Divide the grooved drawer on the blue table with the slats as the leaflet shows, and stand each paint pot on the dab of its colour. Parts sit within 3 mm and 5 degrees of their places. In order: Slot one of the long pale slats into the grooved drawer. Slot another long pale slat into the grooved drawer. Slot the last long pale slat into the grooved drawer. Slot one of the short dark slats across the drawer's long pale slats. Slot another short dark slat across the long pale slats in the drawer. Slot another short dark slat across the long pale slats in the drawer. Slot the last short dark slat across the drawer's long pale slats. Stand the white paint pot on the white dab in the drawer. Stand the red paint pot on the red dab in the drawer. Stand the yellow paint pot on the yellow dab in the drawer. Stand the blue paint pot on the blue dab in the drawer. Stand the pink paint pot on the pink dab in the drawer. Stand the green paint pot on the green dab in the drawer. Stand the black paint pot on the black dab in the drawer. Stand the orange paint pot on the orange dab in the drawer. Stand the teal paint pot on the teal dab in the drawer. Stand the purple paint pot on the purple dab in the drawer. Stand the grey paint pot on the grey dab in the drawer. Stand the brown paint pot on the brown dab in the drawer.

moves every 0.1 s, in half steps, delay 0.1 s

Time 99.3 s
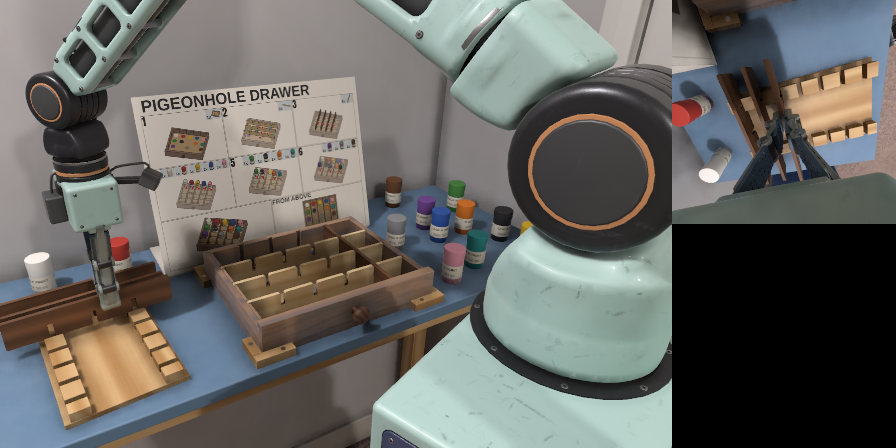C526 R421606408500600500558500419005e488485383

R500446500
R500464500
R500484500
hold
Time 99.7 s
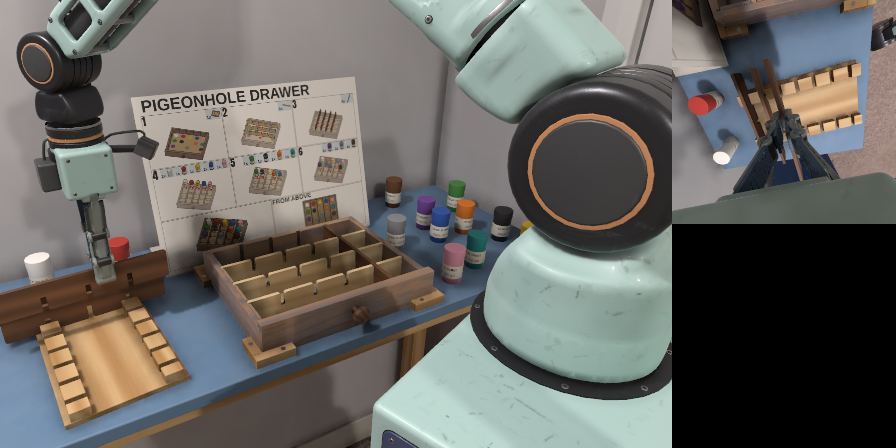C526 R421598408500600500558500418005e490480382

hold
R512500505500508500500
R529498510500518500500
R556494520500530500500
